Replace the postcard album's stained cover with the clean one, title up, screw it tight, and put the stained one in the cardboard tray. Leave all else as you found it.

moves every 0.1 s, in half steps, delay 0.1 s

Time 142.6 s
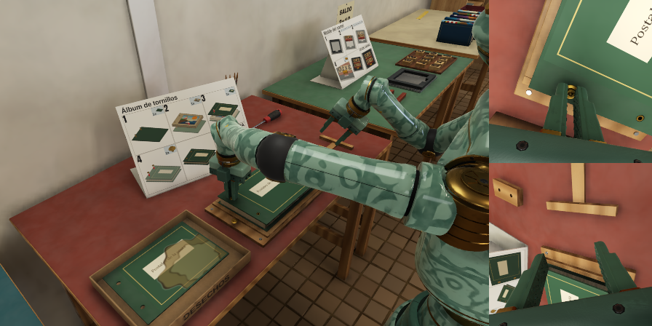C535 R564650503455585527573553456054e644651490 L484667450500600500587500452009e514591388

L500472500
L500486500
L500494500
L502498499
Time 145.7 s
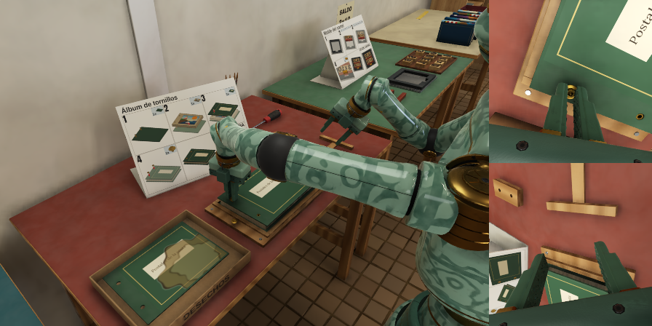C535 R564650503455585527572553456054e644651490 L484668450500600500587500451009e514592388

L500500500
L501500497
L501504497
L499506498
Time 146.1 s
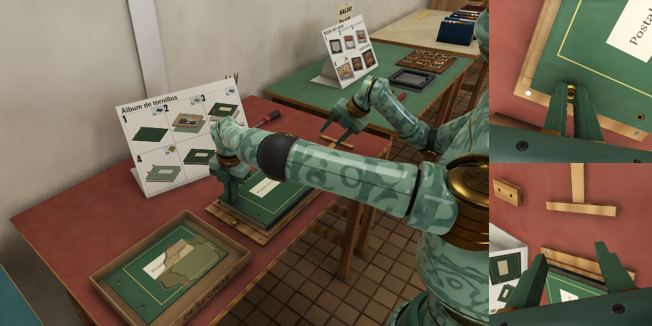C535 R564650503455585527573553456054e644651490 L484669450500600500587500452009e514592388

L499504498
L499504498
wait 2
L499502498
hold
L501500502
L503500503
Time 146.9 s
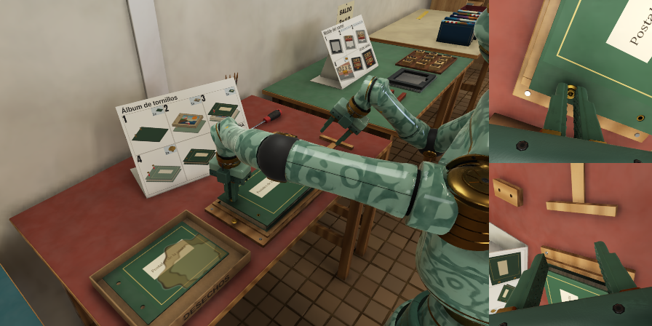C535 R564650503455585527573553456054e644651490 L484669450500600500587500452009e514592388

L505500503
L506500500
L505500496
L505500494
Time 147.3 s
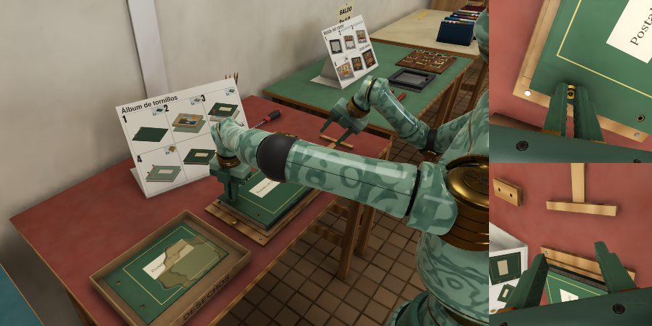C535 R564650503455585527573553456054e644651490 L484669450500600500588500452009e514592388

L502500493
L501500491
L498500492
L496500493
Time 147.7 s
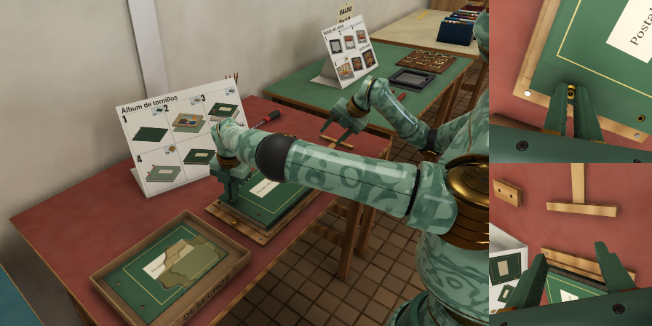C535 R564650503455585527572553456054e644651490 L484669450500600501588501452009e513591387

L494500495
L493500498
L494500500
L494500502
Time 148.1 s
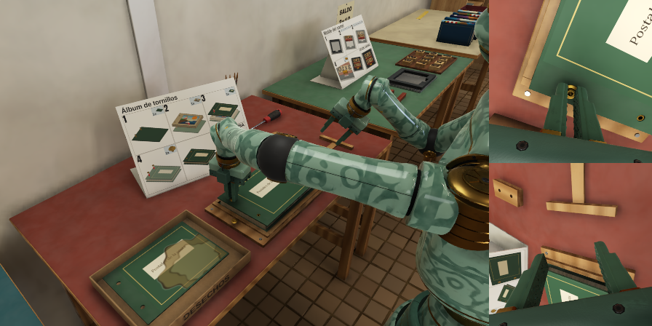C535 R564650503455585527572553456054e644651490 L484669450501600501587500451009e514592388

L497500503
L501500502
L502500499
L503502495
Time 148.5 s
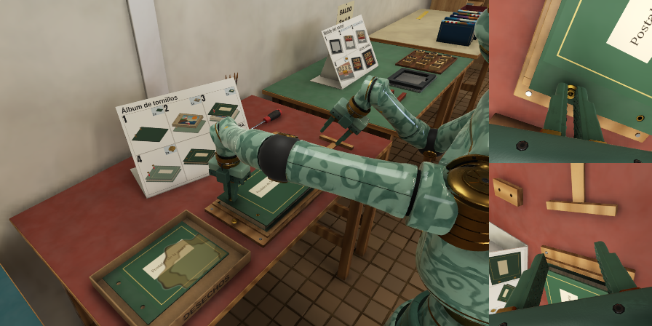C535 R564650503455585527573553456054e644651490 L483669450500600500588500452009e514593389

hold
hold
L501504497
hold
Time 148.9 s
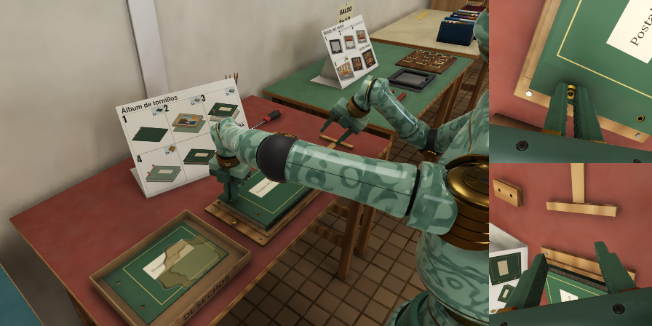C535 R564650503455585527573553456054e644651490 L483669450500600500587500452009e514592388

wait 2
L503500497
L503496497
L503486497
L501476497
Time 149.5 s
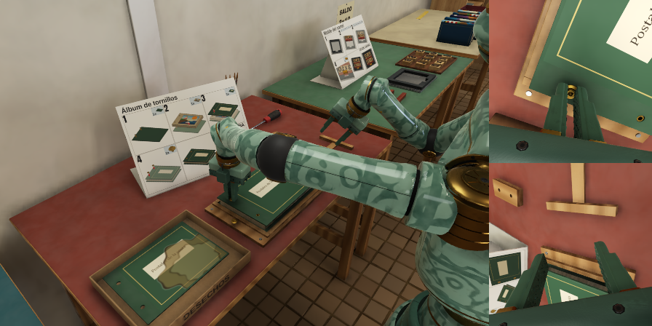C535 R564650503455585527573553456054e644651490 L483669450500600500587500452009e514592388

L499466498
L499464498
L500470500
L500480500
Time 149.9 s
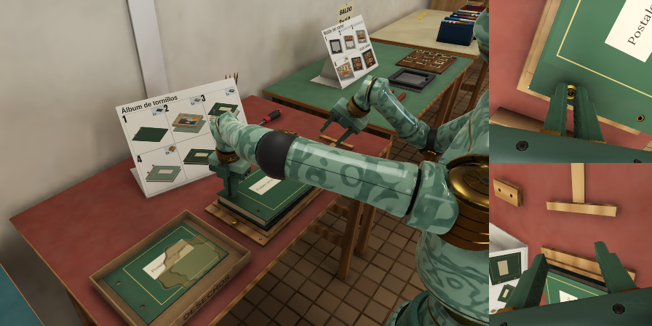C535 R564650503455585527573553456054e644651490 L484664450500600500587500452009e513589387

L500484500
hold
hold
hold
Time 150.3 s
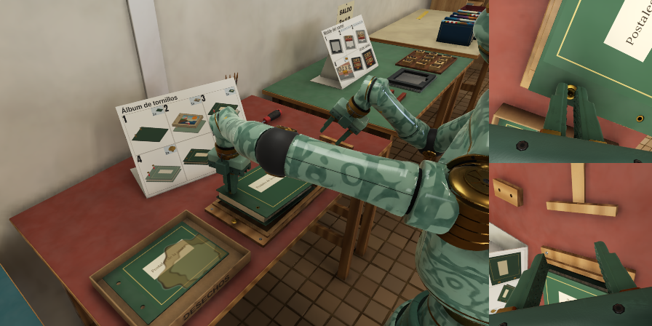C535 R564650503455585527573553456054e644651490 L483662450500600500587500452009e513588387

L502500499
L502504499
L504512501
L505518503
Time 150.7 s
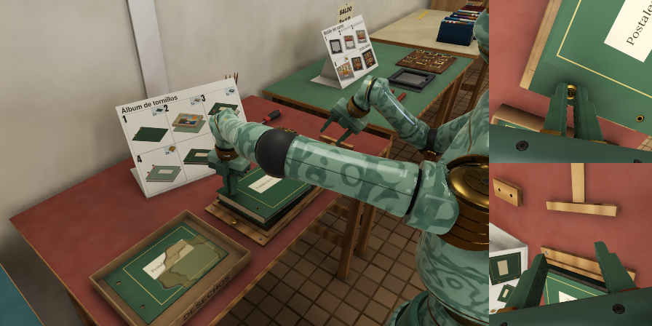C535 R564650503455585527573553456054e644651490 L483663450500600500588500452009e513588387

L504520501
L502516499
L501512497
L502510499
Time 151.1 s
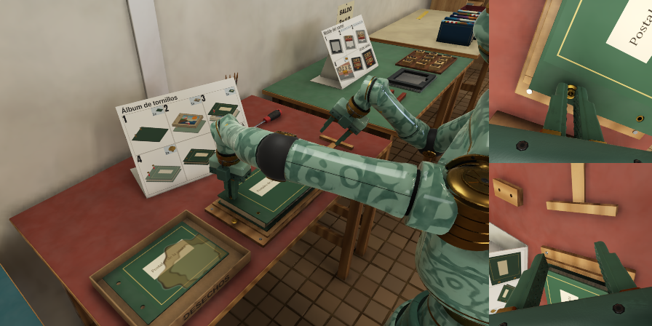C535 R564650503455585527573553456054e644651490 L484667450500600500588500452009e514591388

L501512497
hold
L501514497
hold
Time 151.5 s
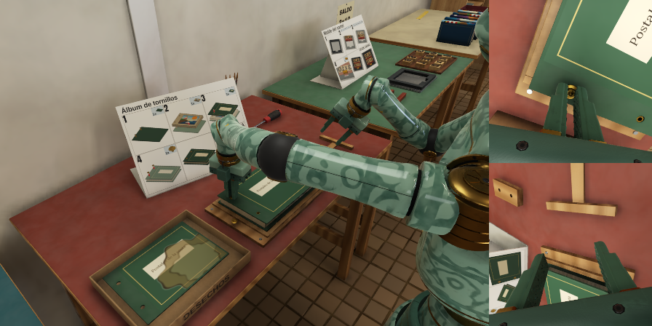C535 R564650503455585527572553456054e644651490 L484667450500600500588501452009e514591388

hold
hold
L502498499500546500500
L500498500500594500500e499510498
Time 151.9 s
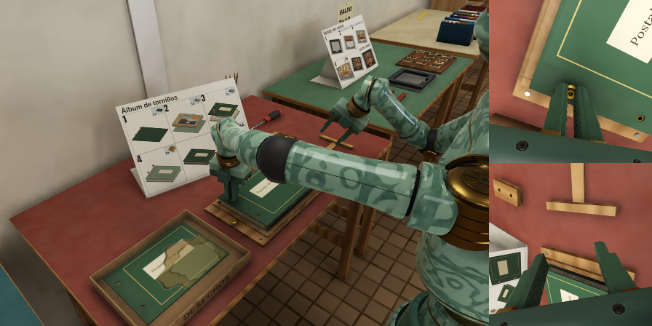C535 R564650503455585527572553456054e644651490 L484669450500600500586500448009e514592388

L500498500502612499500
L500498500502612499500
L500498500500612500500
L500498500500612500500e499510498
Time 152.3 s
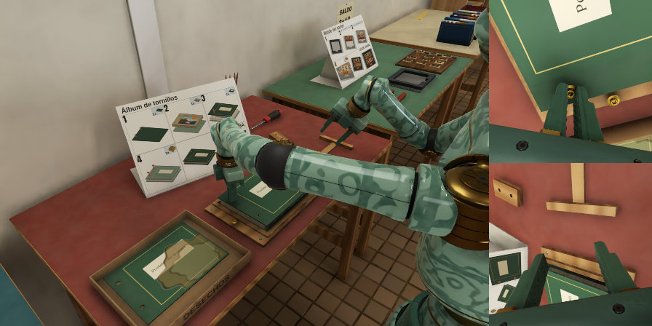C535 R564650503455585527573553456054e644651490 L484669450500600500521500402009e513595387

L500498500502612499500
L500498500502614499500
L500498500502612499500
L502498499500612500500e500510500
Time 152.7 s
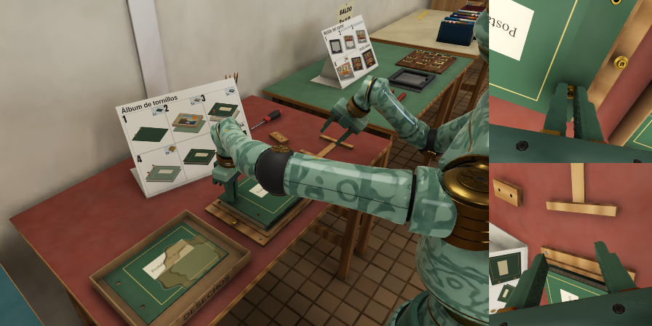C535 R564650503455585527573553456054e644651490 L484669450500600500441500419009e513598386

L502498499500612500500
L502498499502614499500
L502498499502614499500
L502498499500612500500e500508500
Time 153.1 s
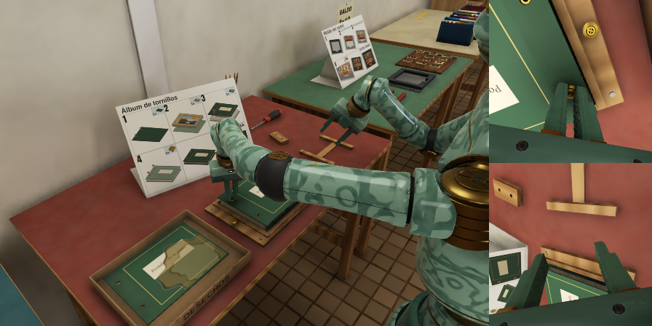C535 R564650503455585527573553456054e644651490 L484669450500600500401500490009e513601385

L502496499500612500500
L502496499500612500500
L502496499502614499500
L502496499502614499500e502508499
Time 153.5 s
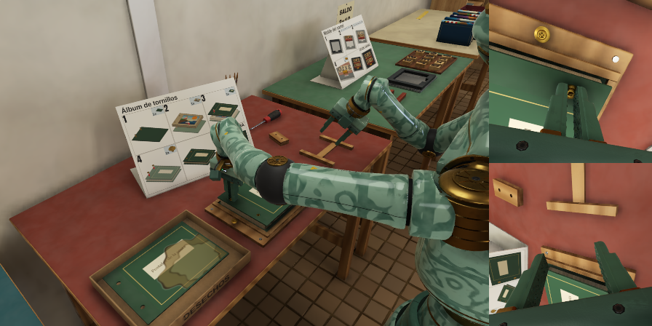C535 R564650503455585527573553456054e644651490 L484669450500600500426500567009e513603385

L502496499502612499500
L502496499502612499500
L502496499502614499500
L502496499503614501500e497506497
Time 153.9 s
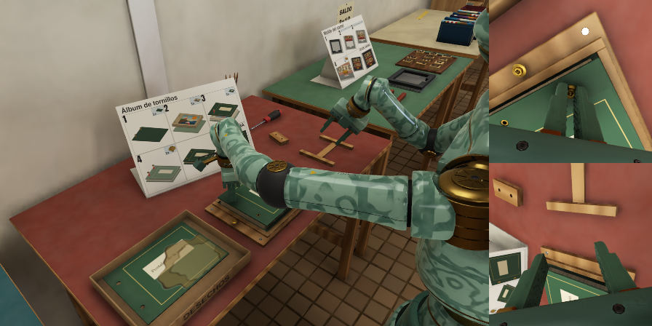C535 R564650503455585527573553456054e644651490 L484669450501600500500500600009e513606385

L502496499503612501500
L502496499500612500500
L502496499500612500500
L502496499502606499500
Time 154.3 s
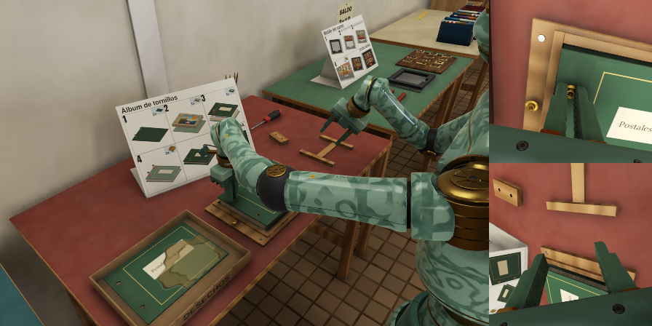C535 R564650503455585527573553456054e644651490 L484669450500600499574500567009e514608384

L502496499502566499500
L501496497500524500500
Le498492501
L500496500
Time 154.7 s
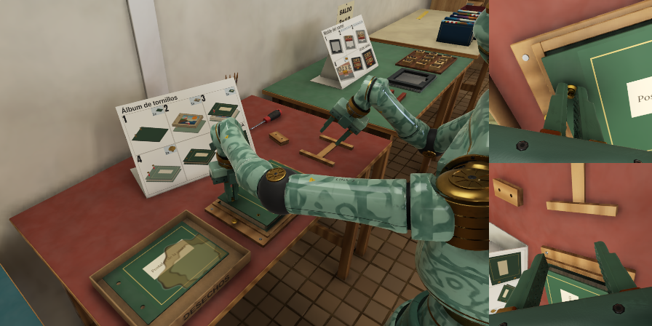C535 R564650503455585527573553456054e644651490 L484669450500600500595500532009e514609384

hold
hold
L502498499500500500517
hold
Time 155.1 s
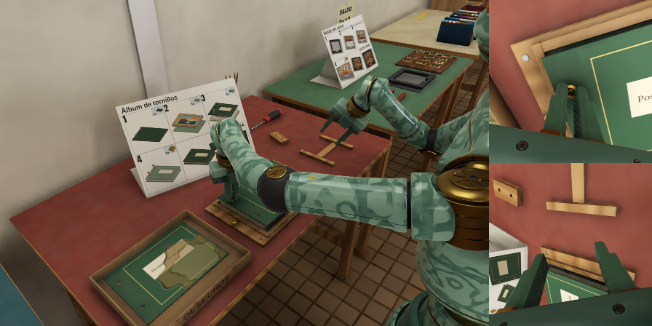C535 R564650503455585527573553456054e644651490 L484669450500600500595500533011e514608385

hold
L499500498
hold
L500504500
L502506499500492500500
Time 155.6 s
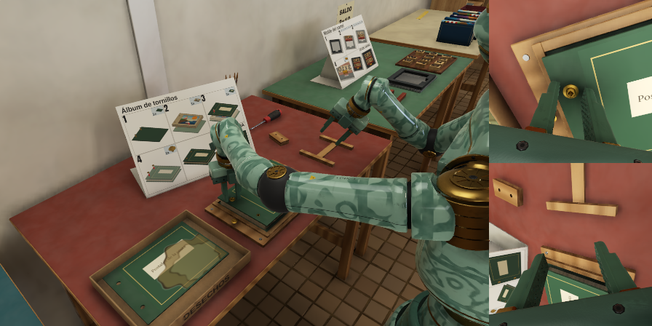C535 R564650503455585527573553456054e644651490 L484669450500600500595500533026e514608384

L502504499500454500500
L500502500500414500500
L500500500500396500500
L502498499500392500500
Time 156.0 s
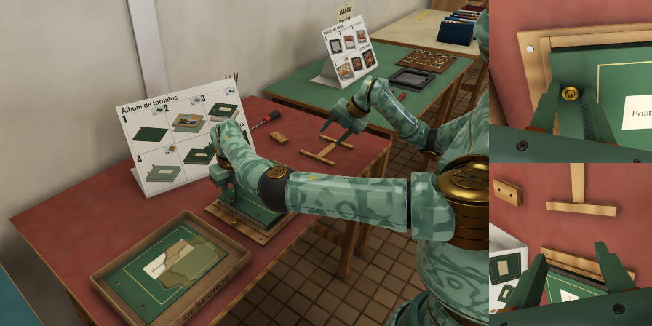C535 R564650503455585527573553456054e644651490 L484670450500600500579500561026e514609385

L501498497498390501500e496486499
L499498498498390501500
L500498500500390500500
L502498499500390500500
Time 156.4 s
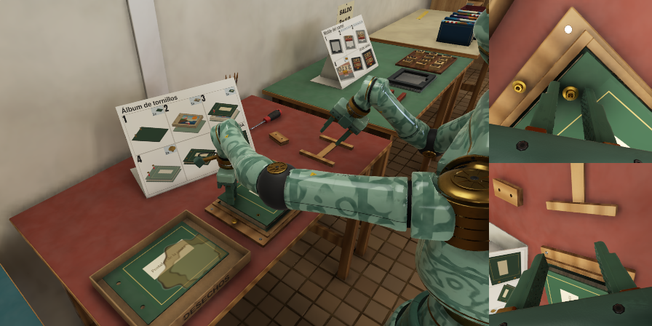C535 R564650503455585527572553456054e644651490 L484671450500600500510500599026e513606385

L502498499500390500500
L502498499498392501500e499486504
L502500499498392501500
L500498500500390500500
